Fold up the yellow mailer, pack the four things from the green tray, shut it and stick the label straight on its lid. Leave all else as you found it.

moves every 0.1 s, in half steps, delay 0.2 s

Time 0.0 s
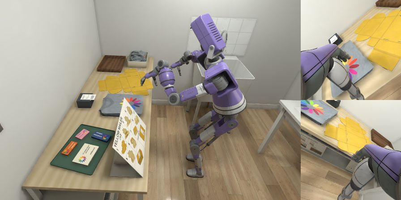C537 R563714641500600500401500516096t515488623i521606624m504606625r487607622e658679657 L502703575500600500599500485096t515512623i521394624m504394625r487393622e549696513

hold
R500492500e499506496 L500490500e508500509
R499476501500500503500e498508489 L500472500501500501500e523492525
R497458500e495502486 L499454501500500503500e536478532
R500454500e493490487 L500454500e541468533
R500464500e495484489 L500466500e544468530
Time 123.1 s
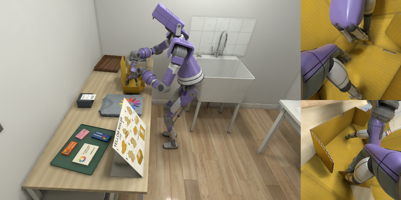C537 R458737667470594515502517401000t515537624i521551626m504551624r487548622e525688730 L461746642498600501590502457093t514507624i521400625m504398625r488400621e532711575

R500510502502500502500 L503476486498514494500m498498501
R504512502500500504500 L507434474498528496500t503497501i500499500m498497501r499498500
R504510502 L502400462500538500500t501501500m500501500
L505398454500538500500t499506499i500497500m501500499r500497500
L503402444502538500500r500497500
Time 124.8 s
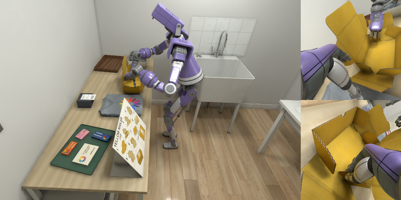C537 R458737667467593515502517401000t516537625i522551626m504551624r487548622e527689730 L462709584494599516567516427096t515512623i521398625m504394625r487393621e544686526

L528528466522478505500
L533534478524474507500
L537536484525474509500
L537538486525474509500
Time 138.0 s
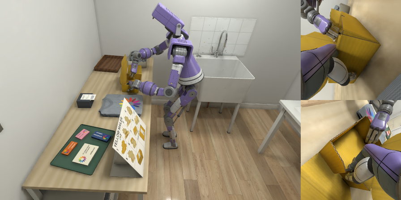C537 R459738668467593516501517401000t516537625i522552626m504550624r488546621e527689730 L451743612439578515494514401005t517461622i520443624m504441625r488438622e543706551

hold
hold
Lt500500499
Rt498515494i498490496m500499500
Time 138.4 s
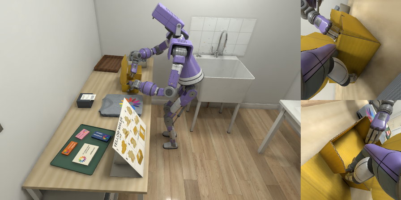C537 R459738668467593516501517401000t516537625i522552626m504550624r488546621e527689730 L451743612438577515494515401010t518464623i520440624m504438625r488436622e543706551

hold
Lt497504502i501498501m500499500r500501499
Lt498500501i501499501m500501500r500506499
Lt499493499i500503499m500503499r500501500
Lt499502501i500499501m500500501
L504528498498504506500t499507501i500495500m500496500r500496499
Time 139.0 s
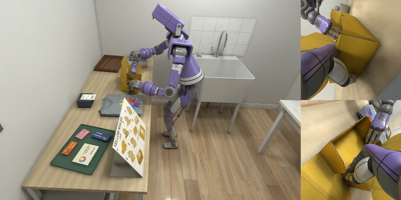C537 R459738668467593516501517401000t515538624i520552626m504550624r488546621e527689730 L451743612438577516494515401010t516464623i521440625m504439625r488438622e543706551

L502522498498504500500t499510501i500494501m500495500r500496499
L500518500500506494500i500494500m500495500r500495500
L498510500500506492500t500504500m500496500r500496500
L496504500499504490500t500504500i500496500m500496500r500496500
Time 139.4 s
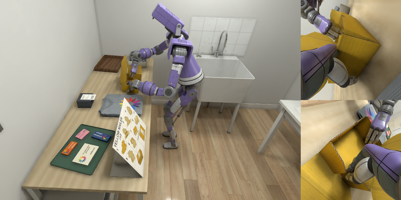C537 R459738668467593516501517401000t515538624i520552626m504550624r488546621e527689730 L451743612443580516493515401023t515473624i521434625m504434625r488434621e541706551

L496498500499504488500t500504500i500496500m500496500r500496500
L496494502501504484500t500505500i500496500m500496500r500496500
L496492502501504482500t500505500i500495500m500496500r500496500
L498494502499502484500i500497500m500497500
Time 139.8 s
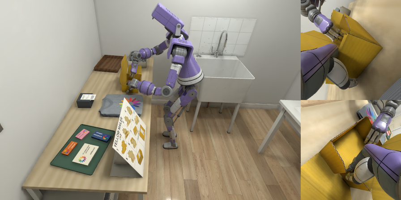C537 R459738667467593516501517401000t515538624i520552626m504550624r488546621e527689730 L451743612451586517492515401033t515477624i521429625m504429625r488429621e536704551

R498504500 L498498500499502488500
L498504500499502490500
L498504500499502490500
L498504500500500492500t501497500i500501500m500501500r500503500
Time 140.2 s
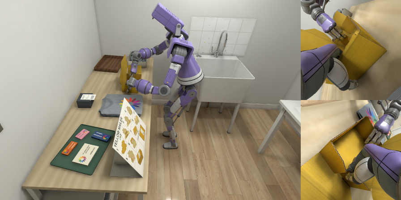C537 R458738668467593516501517401000t515538624i520552626m504550624r488546621e527689730 L451743613460590518491515402039t514480624i521426625m504426625r488426621e532703552

L500504498t501487498i500507499m500503499
Rt498513495m500498499 L502504498502500498500t500495500i500505500m500505500r500504500
L500502498t500500501i500501500m501500500r500503500
Lt501493498i500504499m500503499r500505500
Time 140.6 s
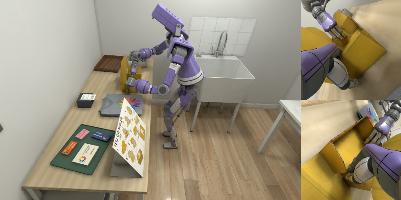C537 R458738668467593516501517401000t515538624i520552626m504550624r488546621e527689730 L451743613464591518492516402027t515472623i521431625m504429625r488429621e531703552

L500502498t500500501i500501500m500502500r500501500
L500502498t500497500i500503500m500504500r500505500
L500502498502500500500t499500501i500502501m500503501r500505500
L500502498t500496500i500503500m500504500
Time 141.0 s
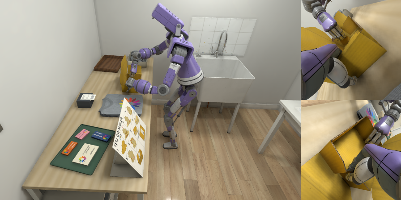C537 R458738668467593516501517401000t515537624i520552626m504550624r488546621e527689730 L451743612464591518492516402024t515472624i521433625m504432625r488433621e531703552

L500502498i500504500m500504500r500505500
L500502498502500500500t500496500i500505500m500505500r500505500
Lt500496500m500504500r500505500
L500502498i500504500m500504500r499500500
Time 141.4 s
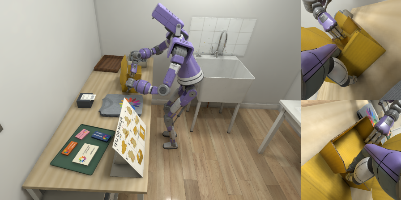C537 R458738668467593516501517401000t515537624i520552626m504550624r488546621e527689730 L451743612464591520492518402016t515468624i521438625m504437625r488439622e531703552

Lt500496500i500505500m500504500r500499500
L498502498502500500500t500501500i500505500m500504500
Li500505500m500502500
Lt501489497i500506498m500503499r500502499
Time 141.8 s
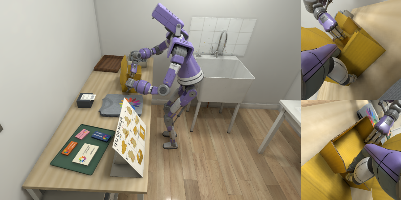C537 R458738668467593516501517401000t515537624i520552626m504550624r488546621e527689730 L451743612464591520492519402009t515465625i521442626m504441625r487439622e531703552

Lt503473489i499514494m500507497r500504498
Lt505461480i499520489m501511495r501506498
Lt505462479i498521489m501511494
L500500500500500502500i499522489m501512494
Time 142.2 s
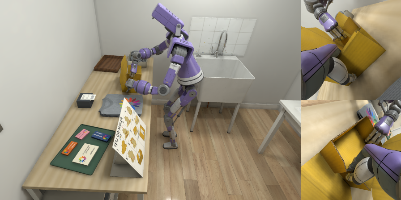C537 R458738667467593516501517401000t515537624i520552626m504550624r488546621e527689730 L451744612464591521492519402004t515462624i520445625m504443625r487440621e531703552

L500500500499498512500
L502502500499496524500e538514500
L504504500498494532500i497522489r500506498
L504508500498494534500
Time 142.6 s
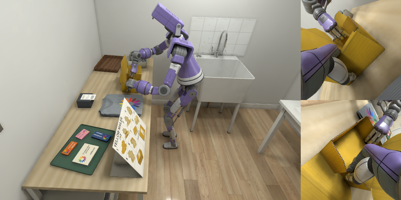C537 R458738667467593516501517401000t515537624i520552626m504550624r488546621e527689730 L451744612456588520491518402003t516462623i523445625m505443625r488440622e534704552

L504512500498494532500
L502516500498494530500
L502520498499498522500
L500526498
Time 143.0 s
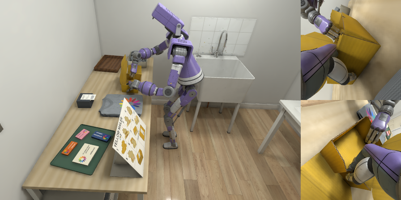C537 R459737668467593516501517401000t514537624i520552626m504550624r488546621e527689730 L451743612439578515493514401003t516462624i521445625m505443625r488440622e543706552

hold
L500526498t503470486i499516493m500508496r500505498
Lt501489497i500506498m500503499r500502499
Lt500501500i500499500m500499500r500499500
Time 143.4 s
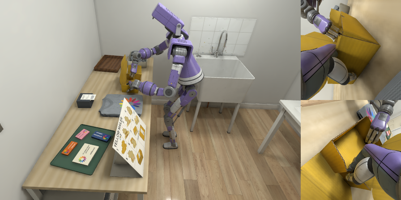C537 R459738668467593516501517401000t514537624i520552626m504550624r487547621e527689730 L451743612440579515494514401004t516462624i520445625m505443625r487440622e542706552

Lt500501500i500499500m500499500r500499500
L502526498t500502499i500499499m500498499r500498500
Lt499502499i500498499m500498499r500498500
Lt499503500i500497500m500497500r500496500
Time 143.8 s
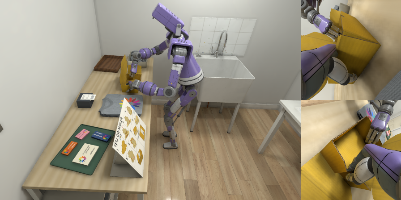C537 R459738668467593516501517401000t514537624i520552626m504550624r487547621e527689730 L451743612439577515494514401009t517465624i521442625m506440626r487438622e543707552

Lm500497500r500497500
Rt500513495i500491496 Lm500499500r500500499
Li500499500m499500500
Lt499501500i500499500r500502500
Li500499500
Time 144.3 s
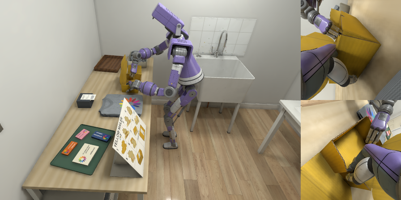C537 R459738668467593516501517401000t514537624i520551626m504550624r487547621e527689730 L450743612438577515494514401015t516468624i521439625m505437625r487436622e543707552

hold
Li500499500
hold
Rt500510497i500494498 Lt500498500i500502500m499503500r500503500
R498500500t500503499i500498499m500499500 L504524500i500501500m499501500
Rt500499500i500501500m500501500r500501500 L504518500t500493498i500504499m500502499r500505500
R498498500t500499500i500501500m500502500r500502500 L504512498t501488496i500506498m500503498r500503499
R500488500498502500500t500501500m500501500r500501500 L504506498t501489497r501504499
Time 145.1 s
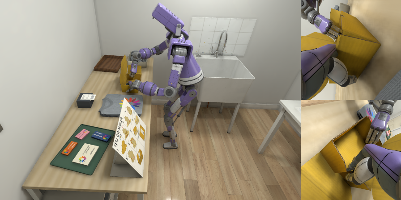C537 R458738668467593516501517401000t515536624i521552626m504550624r487547621e527689730 L450743612438577515494514401013t515467624i521439625m504439625r487439622e543707552

R502454504488506503500t500500499m500501500r500501500 L504500498t501487496i500506498m500504499r501505498
R505418510478512507500t500498500i500502500m500502500r500502500 L504498500r501504499
R505400520474514509500t500491500i500511500m500511501r499510500 L502498502t501488496i500506498
R508402532470514508500t500486500i500516500m500515501r500524500 Li499507498m500504499r500503499
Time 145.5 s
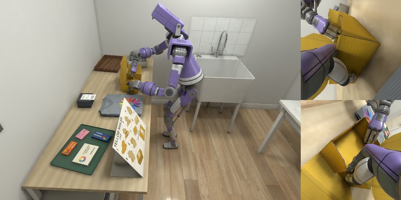C537 R459732668467593512498512401003t515535624i521553626m504551624r487549622e529687734 L451742611436576515493514401006t516463623i521443624m504441624r488440622e544707551

R509428554468508500500t500490500m500516500r502517497 L500504498500500504500t500489496i499509497
R510452576466502492500t500497500m500512500r503510496
R511472590463498488500m500504500r502503497 Lt499487495r500501500
R511482592463498488500m500499500r500498500 Li500507498r500502499
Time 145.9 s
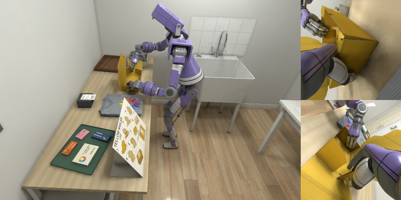C537 R461714675464593494491491401030t514523624i521568626m504569625r488573621e538679745 L451742611434574516492514401005t516462623i520443624m504442624r488443621e545707551

R511494588463498488500r499495502
R510506580463496490500
R508520568464496492500
R507530560462496494500
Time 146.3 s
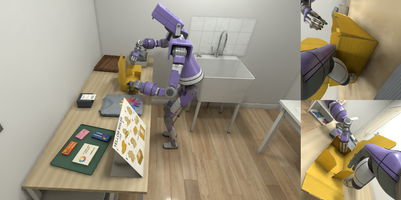C537 R463710692472591469491466406030t515524624i521569626m504570625r488571621e546677749 L451742611434574516492514401005t516462623i521443624m504442625r487442621e545707551

R509538550462496496500
R506544534466498498500
R502556506468498500500
R499562476474500501500t500497500i500503499m500503500r500503500
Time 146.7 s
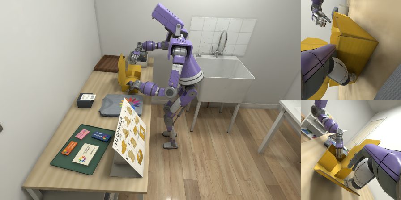C537 R465715703476580445492442419030t515524624i521569626m504569625r488570622e546684744 L451742611434574516492513401005t516462623i521443625m504442625r487442621e545707551

R497536448492502502500t500492500i500507499m500507500r500507500
R494502428510504501500t500497500i500503500m500503500r500503500e514506499
R492482420518504503500t500494500i500506500m500506500r500506500e513494509
R490486418516504503500t501498500i500503500m500502500r500503500e504498502
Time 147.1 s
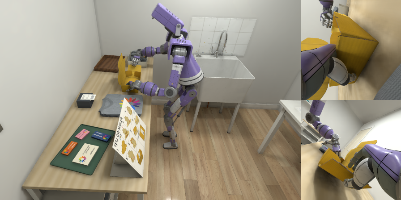C537 R464723696474572435493432427039t515520624i521574625m504574625r488574622e546690739 L451742612435574516492513401005t516462623i521443625m504442625r487442621e545707551

R485494415514504503500t501492500i500507500m500507500r500507500
R483500417514504505500t501494500
R484514421516506507500t500494500
R484522433517506509500t500499500
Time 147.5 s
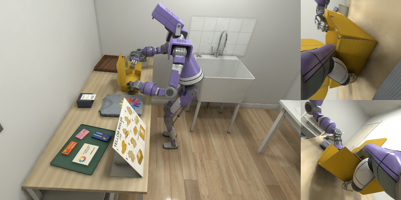C537 R462721680471579445492441420051t515513624i521579625m504579625r488580622e545691738 L451742611434574516492514401005t516463623i521443625m504443624r488443621e545707551

R490518458510504505500i500501500 Lt499486495
R495508484t499505500 Li500504498m501502499
Rt498506500 Lt500484494
Rt498508500
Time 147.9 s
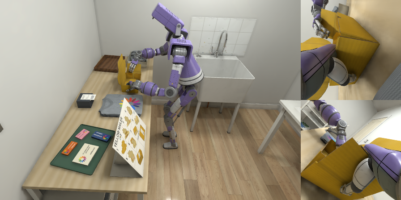C537 R459725669467582454491449415061t517505624i521582625m504581625r488582622e543692735 L451742611434574515492513401005t515464624i521445624m504443624r487442621e545707551

Rt497509500
R501490510t497509500
R504468530502496498500t497509500 Lt501484495
R505446554504494494500t499501500i500496500m500496500r500496500
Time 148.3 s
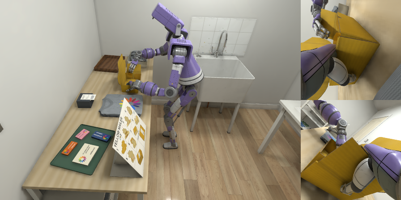C537 R459725669467582454491449415059t516508624i521582625m504581625r488582622e543692736 L451742611434574515493513401005t515464624i521445624m505443624r487442621e545707551

R508438572504494492500t500504500i500497500m500499500r500494500e498450544 Li499506498
R513448583502494492500t501508499i500493500m500497500r500493500 L500500500t500486495
R513460593500494492500t502516498i500492499m500496499
R513482597496494492500t501500500i500499500m500499500 Li500507498
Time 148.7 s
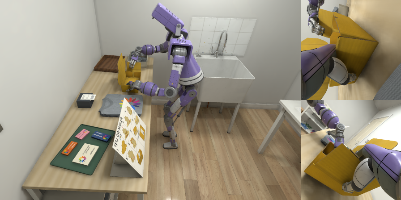C537 R461714681472585455492451413051t514513624i521579625m504579625r488578622e543683744 L451742612435574516492514401005t515463624i521443624m504442625r487442621e545707551

R513512593492496492500t500501501i500497501m500496501r500495500
R510542576488498495500t499501501i500497501m500497501
R506568544490498499500t500503500i500495500m500496500
R503570518494498500500t500503500i500496500m500495500
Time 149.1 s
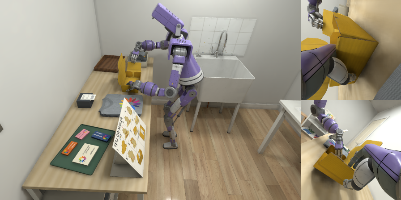C537 R464712700477584450493448415040t515520624i521574626m504576625r488572622e545681746 L451742612434574516492514401005t515463624i521443625m504442625r487442621e545707551

R500544504498500498500t500503499i500496499m500498499
Rt501509498i500494498m500498499
R500502500500500500500t501516496i500491498m500496499
Rt501515496i500492498
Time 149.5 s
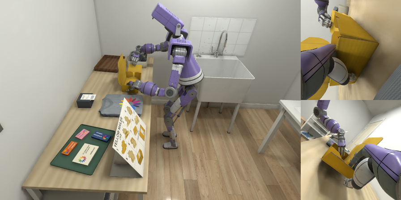C537 R464723703478582446493444418030t515525624i521568625m504571625r488570622e544685743 L451742611434574515492513401005t515463624i521443625m505442625r487442621e545707551

Rt500509498
Rt499487503i500507502m500501501
Ri500509502
R500498502t499487503
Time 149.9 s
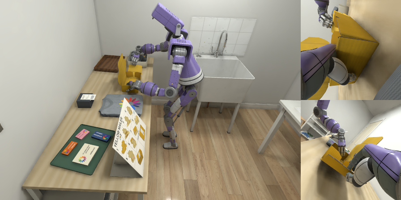C537 R464723703478581446493444418010t516540620i521560623m504568624r488570622e544685743 L451742612434574515492513401005t515463624i521443625m505442625r487442621e545707551

R503492516
R506484532500502500500e507480516 Lt501488495i500505498m500502499
R508482542 L500498500t500496499i500502500m500501500r500501500
R508482544 L500496500t500501500i500499500m500499500r500499500
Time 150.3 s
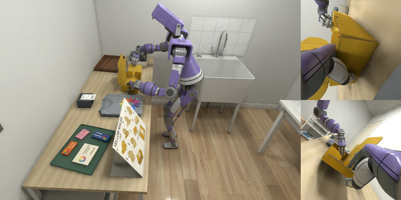C537 R465722705478581446493444418030t515524624i521569625m504569625r488570622e544683744 L451742611434574516492513401005t515463624i521443625m505442625r487442621e545707551

R506488534 L500496500t500501500
R503492526 L500494500500502500500t500498500r500501500
L500494500t500498500i500499500r500500499
L500490502t500500499i500498500m500498500r500499499
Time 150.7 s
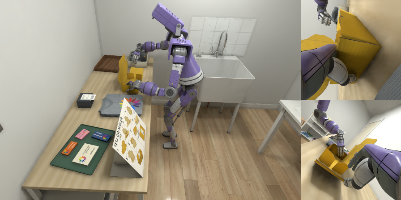C537 R466718713477581446492444418030t515524624i521569625m504569625r488570622e545681746 L451742611434574516492513401009t515466624i521443625m504441625r487440622e545706551

R500502500 L500464504502502492500t500507499i500491500m500492500r500491499
L500434504499504482500t501515499i500485501m500486500r500490499
L506418504498504472500t500518500i500484501m500485501r501486500
L514420503498506464500t500502500i500499500m500499500r500499501e445476489
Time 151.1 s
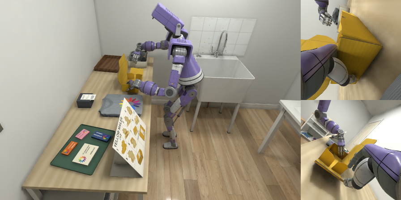C537 R466718714478581446492444418030t515524624i521569625m504569625r488570622e545680746 L451736612437576517491514401018t515469624i521437625m504436625r487435621e541705549

L519436513500506462500t500501500i500499500m500499500r500497501
L520454529504508464500t500500501i500498500m500499500r500498500
L519470547508508464500t500508500i500491500m500491500r500492500
L515484557510508463500t500502500i500498500m500498500r500498500
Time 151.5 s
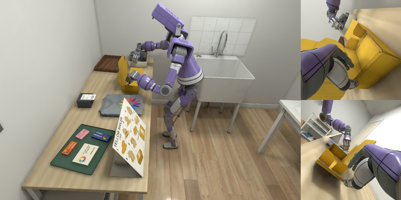C537 R466718714478581447492444418030t515524624i521569625m504569625r488570622e545680746 L455722614458589518490515402034t515478624i521429625m504429625r487428622e530700549

L514490565512508463500t500505500i500495500m500495500r500495500
L514494565512510465500t500502500i500498500m500498500r500498500
L514494565514510465500t500506500i500494500m500494500r500494500
L513494563512508465500t500504500
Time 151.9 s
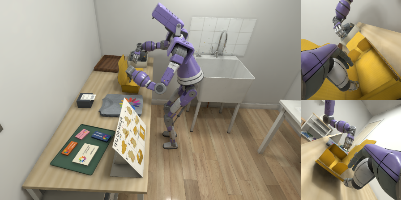C537 R466719714478582447492444418030t515524624i521569625m504569625r488570622e545680746 L459719628486595528489527404048t515485624i521422625m504422625r487421622e521700557

L508496542507504478500
L505498516504502492500
hold
hold
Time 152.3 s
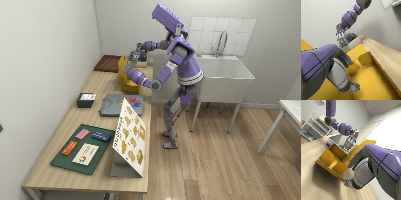C537 R466719715478582447492444418030t515524624i521569625m504569625r488570622e545680746 L462718637503594533491534406055t515488624i521418625m504418625r487417622e516700564

hold
R500500500
hold
R502498500
R502498500
hold
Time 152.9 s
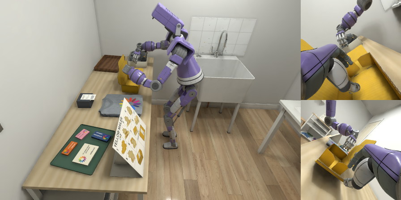C537 R466718714478581447492444418030t515524624i521569625m504569625r488570622e545680746 L462718637503594534491534407056t515488624i521418625m504418625r487417622e516700564

hold
R514532505506506502500t500496500i500504500m500504500r500503500 L506510544504502500500
R525562511512510503500t500497500i500503500m500503500 L513518589508502500500
R525570509512510503500t500496500i500504500m500504500r500504500 L518520613510504499500
